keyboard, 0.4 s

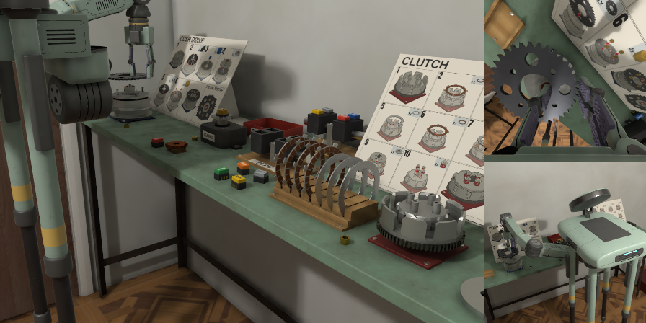R -334 202 1563, 0 100 0, 99 0 -13, 46. Base. Camera 356, 0 31 95, 100 -1 0

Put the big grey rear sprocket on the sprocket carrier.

> d7 f17 s12 e1 x10
